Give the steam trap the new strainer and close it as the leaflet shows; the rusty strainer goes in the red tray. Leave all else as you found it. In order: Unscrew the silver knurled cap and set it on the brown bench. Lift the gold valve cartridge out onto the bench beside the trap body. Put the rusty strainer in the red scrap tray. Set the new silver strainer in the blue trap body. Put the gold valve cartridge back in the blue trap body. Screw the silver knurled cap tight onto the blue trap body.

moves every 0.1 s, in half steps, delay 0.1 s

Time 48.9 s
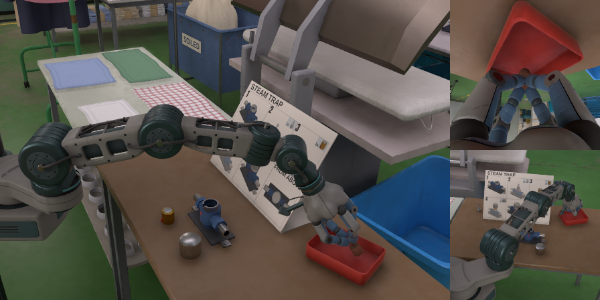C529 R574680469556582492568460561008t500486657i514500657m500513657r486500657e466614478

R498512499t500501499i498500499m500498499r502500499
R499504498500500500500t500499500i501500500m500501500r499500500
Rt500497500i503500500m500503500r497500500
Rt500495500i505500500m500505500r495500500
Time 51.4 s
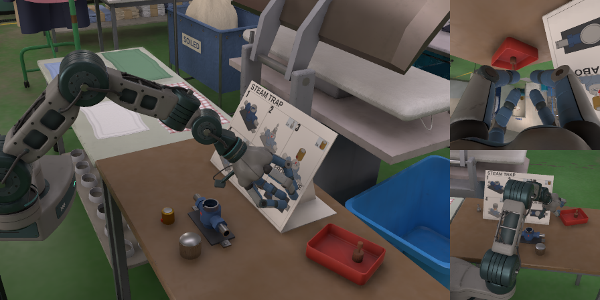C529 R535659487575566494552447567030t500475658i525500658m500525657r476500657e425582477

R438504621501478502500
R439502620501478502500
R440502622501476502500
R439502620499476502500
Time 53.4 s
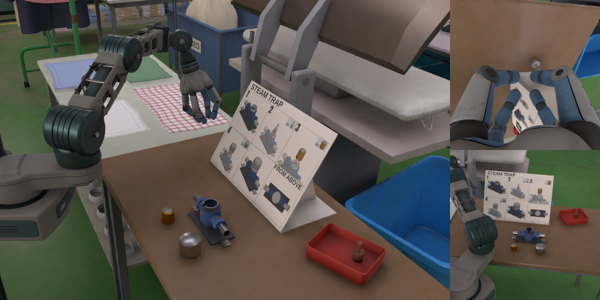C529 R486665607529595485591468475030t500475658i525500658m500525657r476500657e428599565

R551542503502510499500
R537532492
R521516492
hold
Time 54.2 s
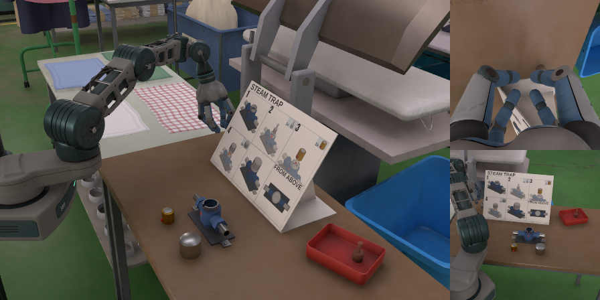C529 R497675608526595484589470466030t500475658i525500658m500525657r476500657e435607571

R511500511490470501500
R522500521479438499500
R524500527473424499500
R524500520471420500500
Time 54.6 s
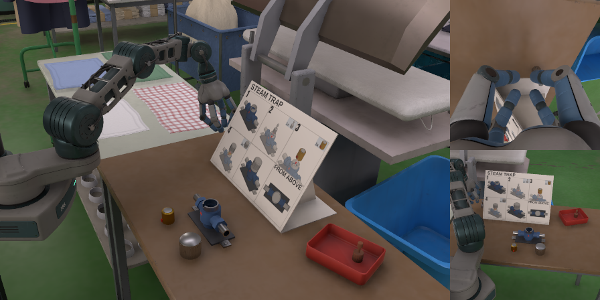C529 R499675610529594483594468488030t500475658i525500658m500525657r476500657e434605574

R526502512467420501500
R528504503465422501500
R526506491469432502500
R525508477475448501500
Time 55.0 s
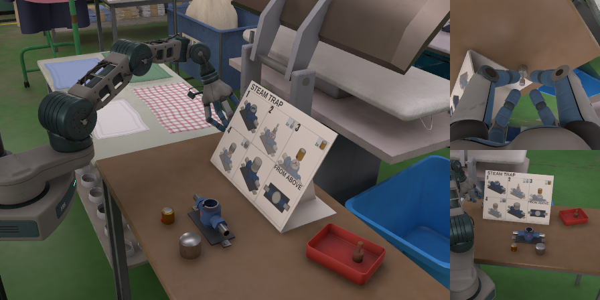C529 R505675613539590481583474549030t500475658i525500658m500525657r476500657e431606581

R517504479485470500500
hold
hold
hold
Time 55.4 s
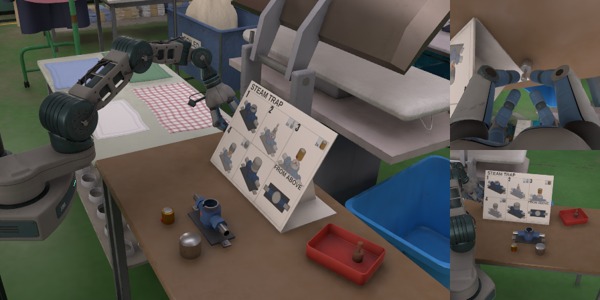C529 R508676610543588481568482571030t500475658i525500658m500525657r476500657e432603578

hold
hold
R511516493
R522532488
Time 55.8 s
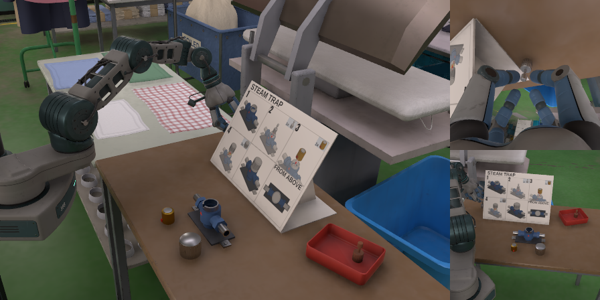C529 R508676610543588481568482571030t500475658i525500658m500525657r476500657e432603578

R522534488
R515526494
hold
R503504497
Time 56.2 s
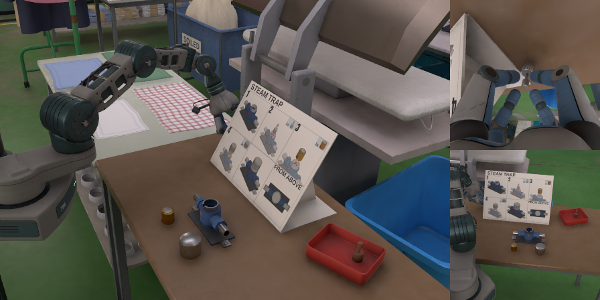C529 R512682608543588481568482571030t500475658i525500658m500525657r476500657e435606577

hold
Rt500506500i494500500m500495500r505500500
hold
Rt500506500i494500500m500495500r505500500
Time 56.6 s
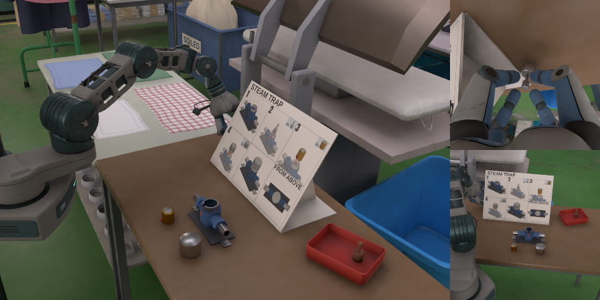C529 R512683608543588481568482571029t500476658i524500658m500524657r476500657e435606577

Rt500506500i494500500m500495500r505500500
Rt500506500i494500500m500495500r505500500
Rt500506500i494500500m500495500r505500500
Rt500506500i494500500m500495500r505500500
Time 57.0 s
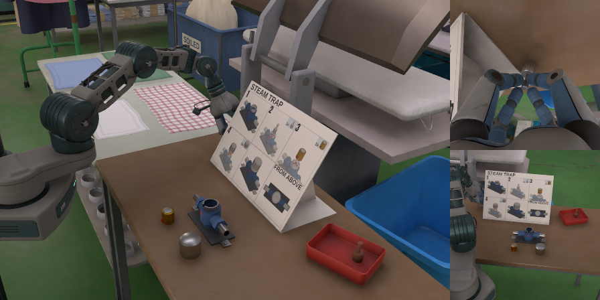C529 R512683608543588481568482571014t500485658i517500658m500518658r483500657e435606577

Rt500502499i498500499m500499499r501500499
Rt500504497i494500496m500495497r506500497
Rt500506496i491500494m500491495r509500495
R500500500i491500495m500492496
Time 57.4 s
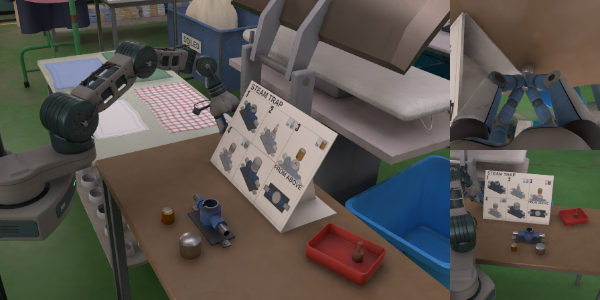C529 R512683608543588481568482571010t500487658i515500658m500516658r484500658e435606577

hold
Rt500505498i493500497
hold
hold
R491490511
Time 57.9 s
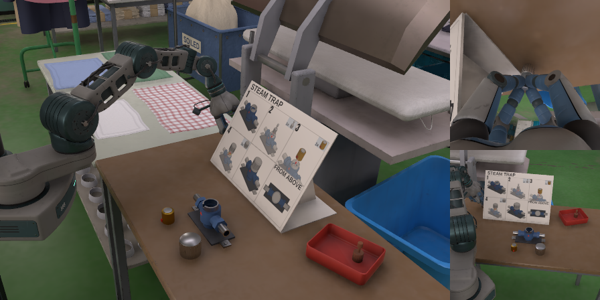C529 R512683608543588481568482571009t500488658i514500657m500515657r485500657e435606577

R477480521
R461468531
R449460533
R437458513
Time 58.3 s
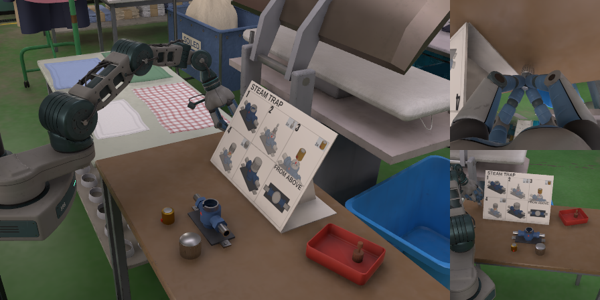C529 R507678613543588481568482571009t500488658i514500657m500515657r485500657e432605579

R425462485e465424462
R418462456
R413462439
R419464425
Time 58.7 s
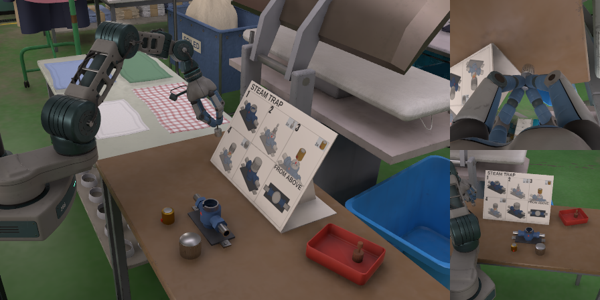C529 R490670609544588481568481571009t500488658i514500657m500515657r485500657e424591573

R435466408501502504500
R460472391502502506500
R479480384500500508500
R499486382501500510500
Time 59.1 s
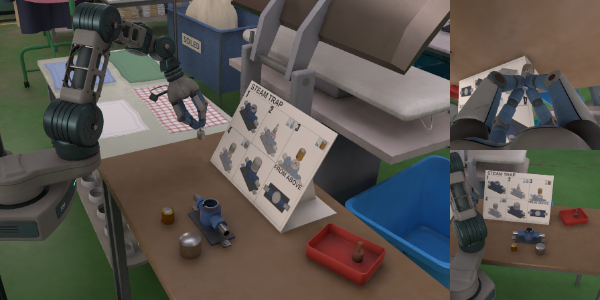C529 R478663589543589483568481571009t500488658i514500657m500515657r485500657e417574553

R511490381503500512500
R519492379504500514500
R521492380504500514500
R522492382504498514500
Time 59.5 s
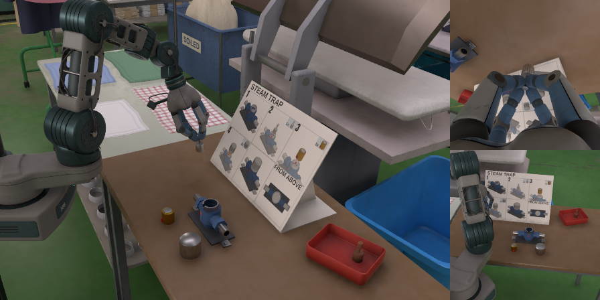C529 R480661563536592485569485571009t500488658i514500657m500515657r485500657e417567530

R520492383503498512500
R521492380505500511500
R522492382505500511500
R522492382503500510500
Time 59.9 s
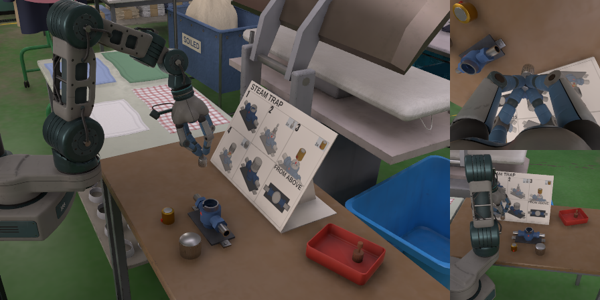C529 R484660538528595489570488571009t500488658i514500657m500515657r485500657e415564511

R520492383502500508500
R518492385502500508500
R519494389
R517502408501500502500t500505497i494501497m499492496r508501496
